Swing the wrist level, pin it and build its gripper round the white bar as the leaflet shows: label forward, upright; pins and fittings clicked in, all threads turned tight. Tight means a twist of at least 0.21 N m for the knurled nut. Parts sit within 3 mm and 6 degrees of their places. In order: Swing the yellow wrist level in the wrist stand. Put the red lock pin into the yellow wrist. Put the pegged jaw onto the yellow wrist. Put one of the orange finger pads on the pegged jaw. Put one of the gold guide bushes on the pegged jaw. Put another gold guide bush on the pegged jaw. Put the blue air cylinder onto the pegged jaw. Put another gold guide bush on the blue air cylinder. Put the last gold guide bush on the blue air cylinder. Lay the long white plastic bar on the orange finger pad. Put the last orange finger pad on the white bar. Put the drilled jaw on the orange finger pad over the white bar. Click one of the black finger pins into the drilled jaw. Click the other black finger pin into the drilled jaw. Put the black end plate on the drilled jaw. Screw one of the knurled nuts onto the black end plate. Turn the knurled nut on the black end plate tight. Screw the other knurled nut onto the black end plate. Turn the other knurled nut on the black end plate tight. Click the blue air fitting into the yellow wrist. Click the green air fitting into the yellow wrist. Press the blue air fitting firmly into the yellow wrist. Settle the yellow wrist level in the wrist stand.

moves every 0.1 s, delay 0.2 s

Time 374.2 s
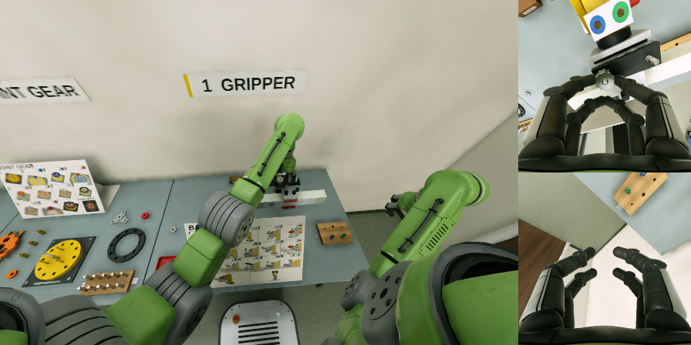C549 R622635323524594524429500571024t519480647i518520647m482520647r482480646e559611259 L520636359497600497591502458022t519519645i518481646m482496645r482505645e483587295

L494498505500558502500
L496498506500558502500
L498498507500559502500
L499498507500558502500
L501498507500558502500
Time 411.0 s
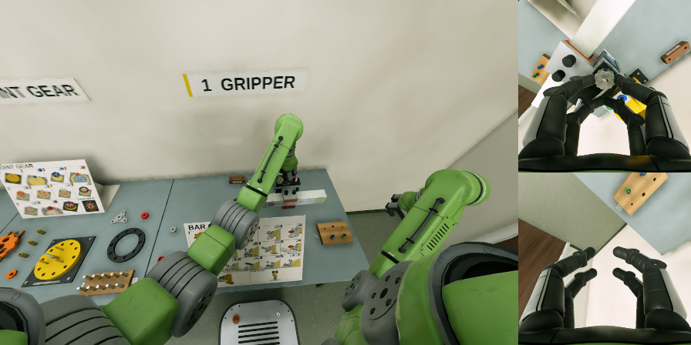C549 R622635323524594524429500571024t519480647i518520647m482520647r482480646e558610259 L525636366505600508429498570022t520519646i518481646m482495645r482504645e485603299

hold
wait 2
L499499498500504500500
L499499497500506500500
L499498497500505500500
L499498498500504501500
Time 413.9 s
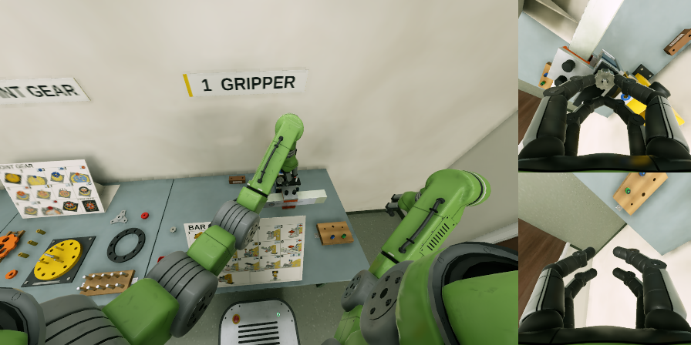C549 R622635323524594524429500571024t519480647i518520647m482520647r482480646e558610258 L525636365505600508438497578022t519519646i518481646m482495645r482504645e485604299

Li503546469
Li503546469
Li503546469
Li503546469
Li503546469
Li503546469
Li503546469
Lt499482492i502527488m500523486r500477486
Lt500499500i500501500m500501500r500499500
Lt500501500i500499500m500499500r500501500
L499498498t500501500i500499500m500499500r500501500
Lt500500499i500498499m500499499r500501499
Lt500501499i500498499m500498499r500501499
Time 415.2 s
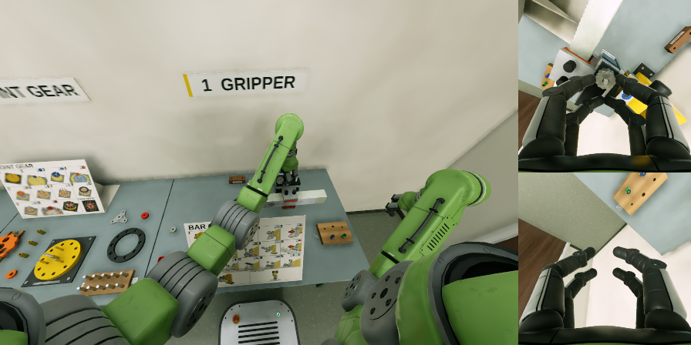C549 R622635323524594524429500571024t519480647i518520647m482520647r482480646e558610259 L525635365505600508439497579027t520522647i518479647m482493646r482507646e485604299

Lt499508499i500492500m500487500r500512500
Lt499511500i500492501m500481501r500520501
Lt499507501i500495501
Lt500501501i500499500m500490501
Lt500497500
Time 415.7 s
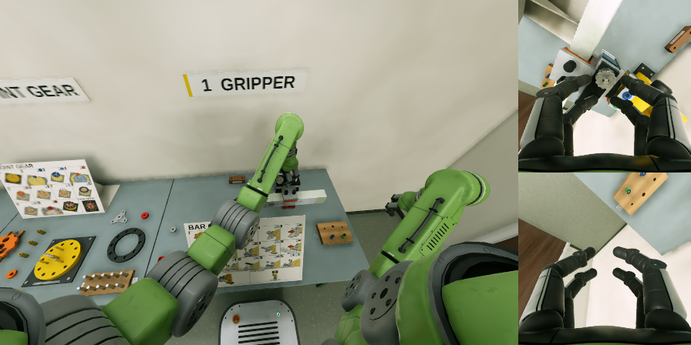C549 R622635323524594524429500571024t519480647i518520647m482520647r482480646e558610259 L525635365505600507440497580044t519532646i518472646m482479646r482521646e485603299

Lt500496500r500502500
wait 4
L499499499
L499500499
hold
hold
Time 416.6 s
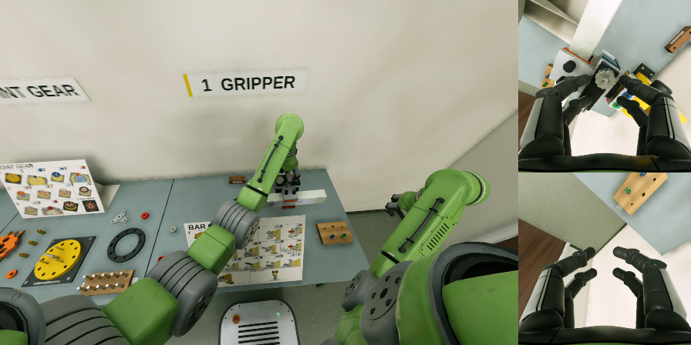C549 R622635323524594524429500571024t519480647i518520647m482520647r482480646e558610259 L525635365505600507440497580040t519528646i518472646m482472646r482528646e485603300

hold
L499492498
L497484498
L486479497500497500500
L473480495499492500500
L459488494498488499500
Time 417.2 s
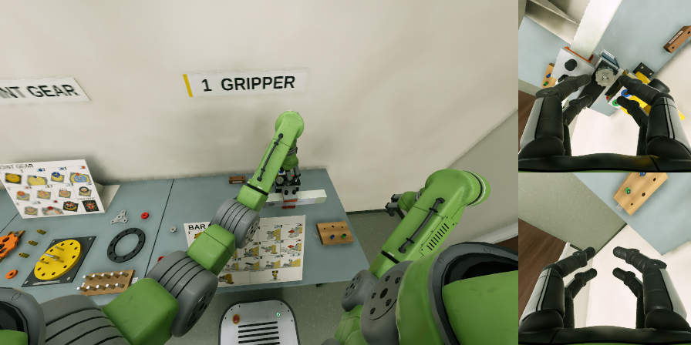C549 R622635323524594524429500571024t519480647i518520647m482520647r482480646e558610259 L525633365505600508440497580040t519528646i518472646m482472646r482528646e485602300

L449497493498485499500t500501500i500499500m500499500r500501500
L445502493497484499500
L444503493497484500500
L445506493497484500500
L446509492498484500500
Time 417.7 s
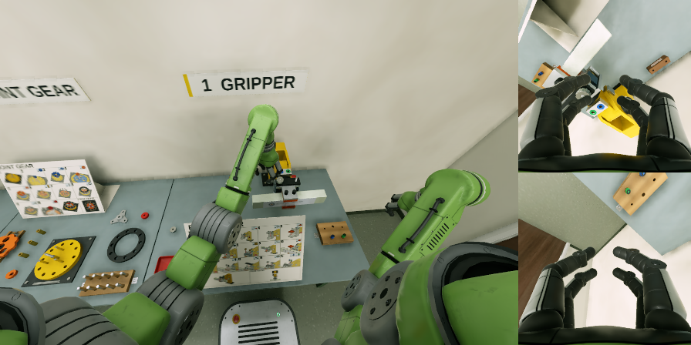C549 R622635323524594524429500571024t519480647i518520647m482520647r482480646e558610259 L504628363505600506424500565041t519529646i518471646m482472646r482528646e473599295

L446511493498484500500
L446513493498485500500
L447517493498485500500
L449519492499486500500
L450521492499486500500
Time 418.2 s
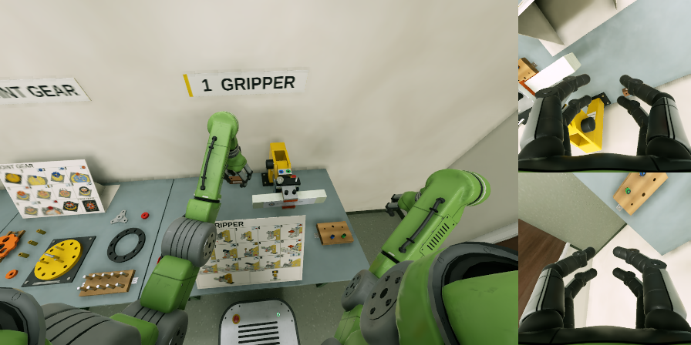C549 R623635323524594524429500571024t519480647i518520647m482520647r482480646e559610259 L476633360505600505409503541042t519529646i518471646m482472646r482529646e459602288

L451523492500487500500
L451525492500487501500
L453526493500487501500
L454527493500487501500
L455529492500488501500
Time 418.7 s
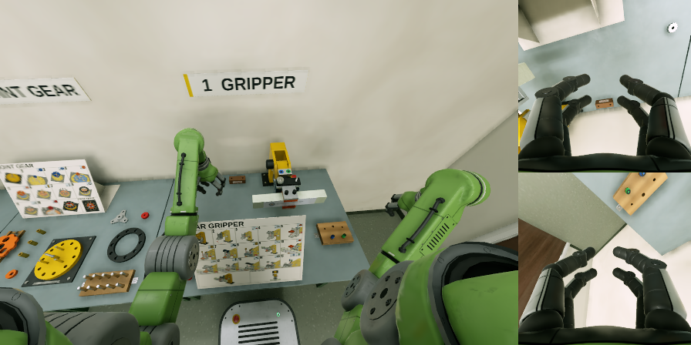C549 R623635324524594524429500571024t519480647i518520647m482520647r482480646e559610259 L450645356505600505401504517042t519529646i518471646m482472646r482529646e449611282

L456530492500488501500
L457532492500488501500
L459533492500488501500
L460535492501489501500
L461536493501489502500
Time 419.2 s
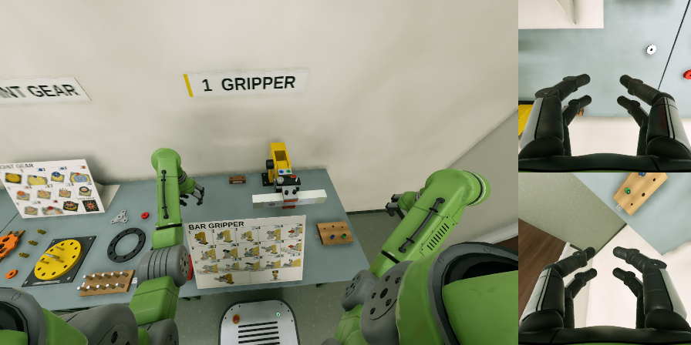C549 R623635324524594524429500571024t519480647i518520647m482520647r482480646e559610259 L426661353503600505400503494042t519529646i518471646m482472646r482529646e441621278

L463537493501489502500
L463537493501489502500
L464538492501490502500
L464537493501490502500
L466535493501490502500
